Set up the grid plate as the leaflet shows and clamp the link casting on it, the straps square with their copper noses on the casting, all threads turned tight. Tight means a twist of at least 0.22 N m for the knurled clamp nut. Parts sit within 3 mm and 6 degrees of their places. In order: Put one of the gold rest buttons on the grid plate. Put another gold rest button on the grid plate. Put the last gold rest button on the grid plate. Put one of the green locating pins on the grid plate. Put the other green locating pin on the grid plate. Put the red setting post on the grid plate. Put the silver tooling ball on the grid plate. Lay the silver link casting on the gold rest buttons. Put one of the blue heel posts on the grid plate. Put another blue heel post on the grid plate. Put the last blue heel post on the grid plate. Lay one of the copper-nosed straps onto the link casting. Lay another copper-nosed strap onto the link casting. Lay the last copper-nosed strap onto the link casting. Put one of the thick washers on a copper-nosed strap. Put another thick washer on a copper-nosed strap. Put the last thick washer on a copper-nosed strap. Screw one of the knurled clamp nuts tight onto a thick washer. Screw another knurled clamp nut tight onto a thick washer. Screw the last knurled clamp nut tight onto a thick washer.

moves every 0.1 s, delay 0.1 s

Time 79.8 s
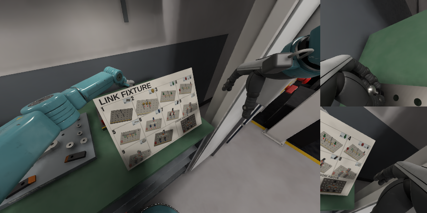C544 R555550308500600500504500600096t515488623i521606624m504606625e621526267 L453611394500600501478501402011t515467624i521441625m504443625e425557302

Lt500502500i500499500m500498500
Lt500502500i500498500m500497500
Lt500503500i500497500m500497500
Lt500510500i500490500m500489500
Lt500518500i500482499m500485500
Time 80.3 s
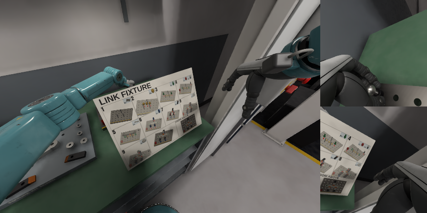C544 R555550308500600500504500600096t515488623i521606624m504606625e621526267 L453611394499600501478501402018t515470624i522437625m504437625e425557302

Lt500525500i499475499m500484500
Lt500524499m500487500
Lt500519498i500494500
Lt500508499i500503501m500494500
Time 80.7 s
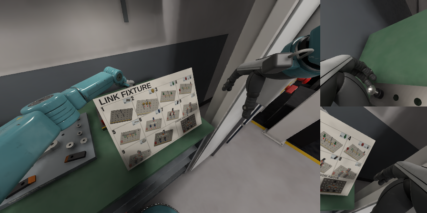C544 R555550308500600500504500600096t515488623i521606624m504606625e621526267 L453611394499600501478501402065t515497623i521414624m504421625e425557302

L500493500t500493501
L500480500t500489502m500499500e494487501
L498466497500501501500t500490501m500501500
L494457492500504500500i500501500
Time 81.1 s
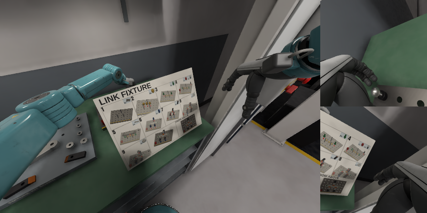C544 R555550308500600500504500600096t515488623i521606624m504606625e621526267 L453604393499600501478501402057t515490624i521418625m504418625e422553302

L487460483500509500500
L478473473500514500500
L473485466499518500500
L472493464499519499500
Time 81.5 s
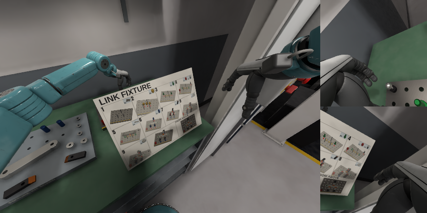C544 R555550308500600500504500600096t515488623i521606624m504606625e622526267 L445591383499600502461501408054t515488624i521419625m504419625e405550296

L472497464499519499500
L472500463499519500500
L472501463499520500500e468500474
L472501464499520500500
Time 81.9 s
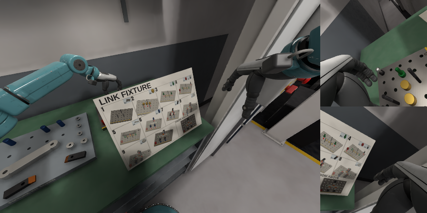C544 R555550308500600500504500600096t515488623i521606624m504606625e621526267 L433590368499600502437501423054t515488624i521419625m504419625e389551285

L471501464499519500500
L472501464499519499500
L472500464499519499500
L472501464499520500500
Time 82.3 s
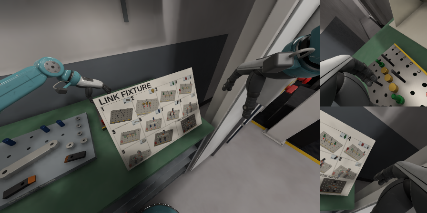C544 R555550308500600500504500600096t515488623i521606624m504606625e621526267 L422590353500600502418501443054t515488624i521419625m504419625e379551273

L472501464499520500500
L472501464499519500500
L471500464499519500500
L471501464499519500500
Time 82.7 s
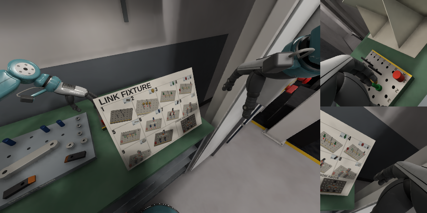C544 R555550308500600500504500600096t515488623i521606624m504606625e621526267 L411590339500600501407500464054t515488624i521419625m504419625e374550266

L472501464499519500500
L472501464499519500500
L472500464499520500500
L472500464499520500500
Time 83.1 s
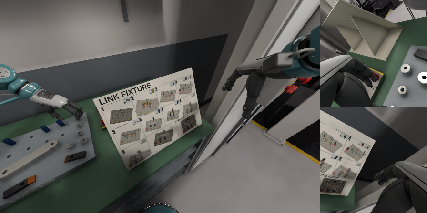C544 R555550308500600500504500600096t515488623i521606624m504606625e621526267 L399590324500600501400500491054t515488624i521419625m504419625e369548257

L472501464499519500500
L472501464499519500500
L471502464499519500500
L472504464499519500500
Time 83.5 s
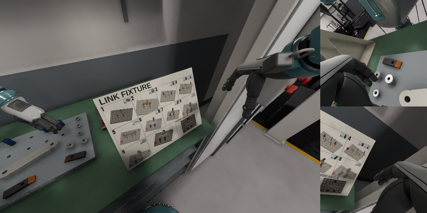C544 R555550308500600500504500600096t515488623i521606624m504606625e621526267 L387591309500600501402500520054t515488624i521419625m504419625e367546249

L474511466499518500500
L477520470499516501500
L483527479500511501500
L492529490500505500500
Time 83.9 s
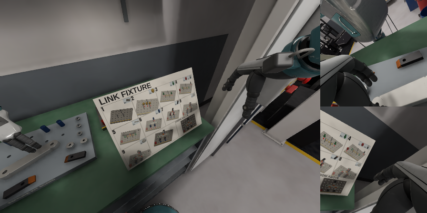C544 R555550308500600500504500600096t515488623i521606624m504606625e621526267 L376598295500600500410500544054t515488624i521419625m504419625e365543241

L498522498
L500511500
hold
hold
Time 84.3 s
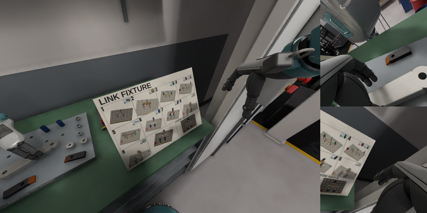C544 R555550308500600500504500600096t515488623i521606624m504606625e621526267 L376604294500600500411500545054t515488624i521419625m504419625e365544241

hold
L500506502t500498500i500502500m500501500
L500512502t500494500i500504500m500502500
L500514501t500498500i500501500m500501500
L500512500t500501500
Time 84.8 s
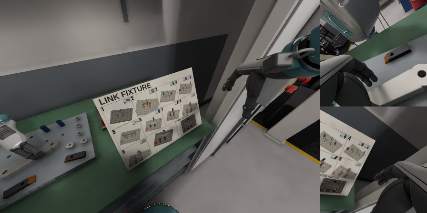C544 R555550308500600500504500600096t515488623i521606624m504606625e621526267 L376607295500600500411500545051t515486624i521420625m504419625e365544242

L500508500500500501500
Li500499500
hold
hold
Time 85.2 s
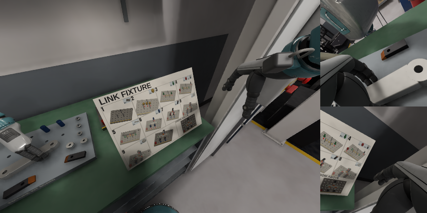C544 R555550308500600500504500600096t515488623i521606624m504606625e621526267 L376610295500600500411500545051t515486624i521420625m504420625e365545242

Lt500495500i500505500m500505500
hold
Lt500495500i500505500m500505500
Lt500496500i500505500m500502500
Lt500496500i500505500m500500499
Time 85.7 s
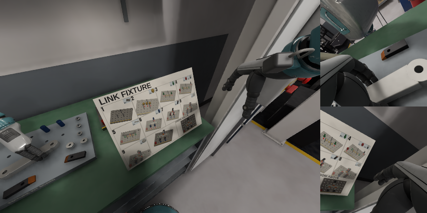C544 R555550308500600500504500600096t515488623i521606624m504606625e621526267 L376610295500600500411500545042t515482624i521425625m504424625e365545242

Lt500496500i500505500m500499500
Lt500501500i500505500
Lt501489498i500508498m500505499
Lt502476494i499516496m500510498
Lt503465488i499522492m500512496
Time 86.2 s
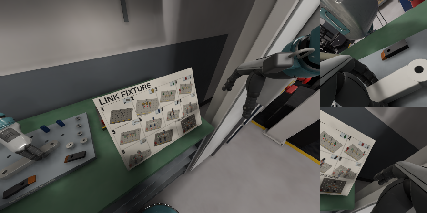C544 R555550308500600500504500600096t515488623i521606624m504606625e621526267 L376610295500600500411500545039t515480624i521430626m504424625e365545242

L500496500i499521493m500511497
L500490500t504466488i499523492m501512497
L500479500m501512497
L500466500
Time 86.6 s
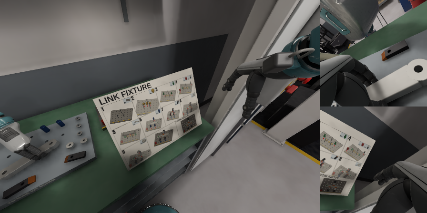C544 R555550308500600500504500600096t515488623i521606624m504606625e621526267 L376608294500600500411500545035t515478624i520430625m504426625e365545242

L502459503500497500500
L506462509499491500500
L509473515499486500500
L511485520500483500500
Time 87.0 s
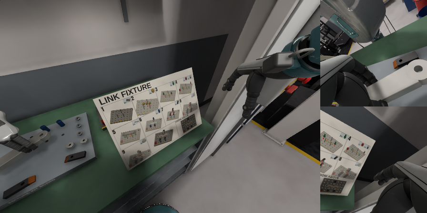C544 R555550308500600500504500600096t515488623i521606624m504606625e621526267 L377594296500600500408499540034t516478624i520430625m504427625e365542241

L513492522500482500500
L513495522500481500500
L513497522500480500500
L513498522500480500500
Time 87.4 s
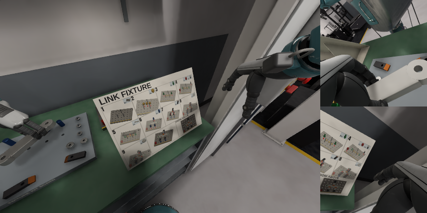C544 R555550308500600500504500600096t515488623i521606624m504606625e621526267 L382589306499600500401499511034t516478624i520430625m504427625e365544244

L513498522501481500500
L512498522501481500500
L513499522500481500500e500498503
L513499522500481499500
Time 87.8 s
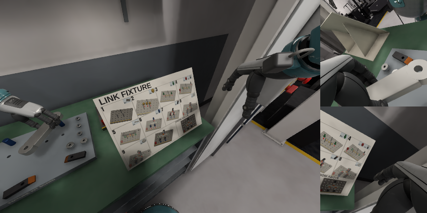C544 R555550308500600500504500600096t515488623i521606624m504606625e621526267 L387589314499600500401499486034t516478624i520430625m504427625e366544245

L513498522501481500500
L513499521500481500500
L513499520500480500500
L513499520501480500500
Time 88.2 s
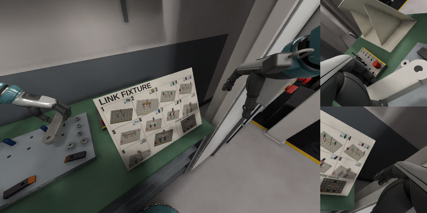C544 R555550308500600500504500600096t515488623i521606624m504606625e621526267 L393589325500600499410499456034t516478624i520430625m504427625e366544247

L514499519501481500500
L514498518500481500500t502466488
L514498518500481500500
L515499517501481499500
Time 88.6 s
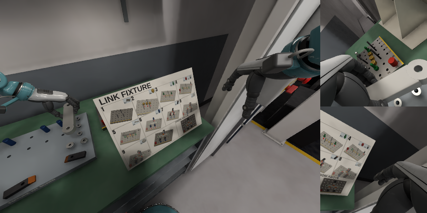C544 R555550308500600500504500600096t515488623i521606624m504606625e621526267 L398589332499600499424499435034t516478624i520430625m504427625e367545249

L515499516501481499500
L515499516500480500500
L515498516500480500500
L515498515500481500500
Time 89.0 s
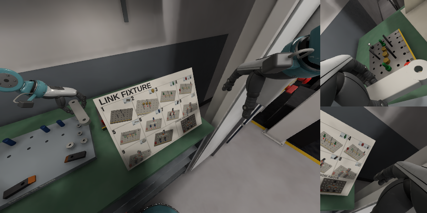C544 R555550308500600500504500600096t515488623i521606624m504606625e621526267 L404589339500600500446500416034t515478624i519430625m504427625e368546253

L515498514500481500500
L516499514500480500500
L517499513500480499500
L516499513501481499500
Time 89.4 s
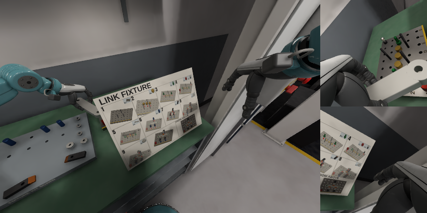C544 R555550308500600500504500600096t515488623i521606624m504606625e621526267 L411589345499600499472499404034t515478624i519430625m504427625e370548259

L516499512501481500500e511502521
L517499511500481500500e512502522
L517498511500480500500e514503523
L517499510500480500500
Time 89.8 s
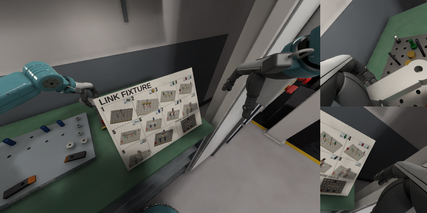C544 R555550308500600500504500600096t515488623i521606624m504606625e621526267 L418589351500600500500500400034t515478624i519430625m504427625e375550267

L517499510500481500500
L517499510500481500500
L517499511500481500500
L517499510500481500500
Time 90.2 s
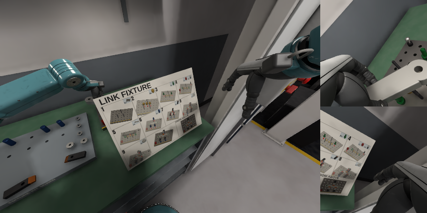C544 R555550308500600500504500600096t515488623i521606624m504606625e621526267 L426589356500600500532500405034t515478624i519430625m504427625e385553281

L517500510501481500500t501466488m500510498
L517500510501481500500
L517501510500481500500
L517502510500481500500
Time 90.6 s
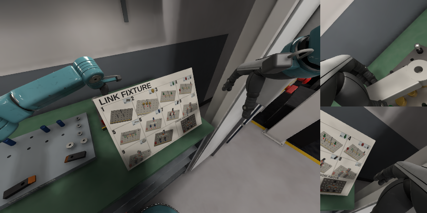C544 R555550308500600500504500600096t515488623i521606624m504606625e621526267 L432590360500600500554500416034t514478624i519430625m504426625e393554288

L513508508500485500500
L507516504500492500500e512505506
L501518501e502505500
L500510500
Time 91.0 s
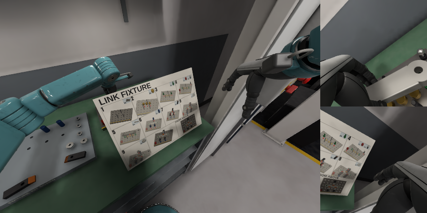C544 R555550308500600500504500600096t515488623i521606624m504606625e621526267 L437595363499600499571500429035t514478624i519430625m504426625e403556294

L500503500
hold
hold
hold
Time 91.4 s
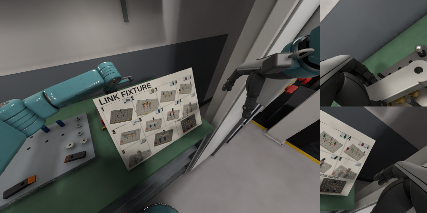C544 R555550308500600500504500600096t515488623i521606624m504606625e621526267 L437597363500600499571500429035t514478624i519430625m504426625e403557294

hold
L500500499501499498500
L500503499502499496500
L499504499502499496500
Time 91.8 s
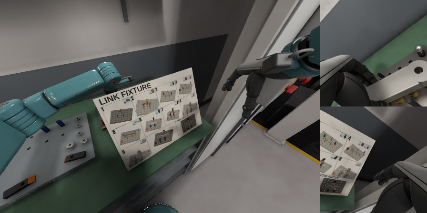C544 R555550308500600500504500600096t515488623i521606624m504606625e621526267 L437597363500600500571500430035t514478624i519430625m504426625e403557294

L499505499502499496500
L500507500
L500508500t504466488i501523493m500511497
hold
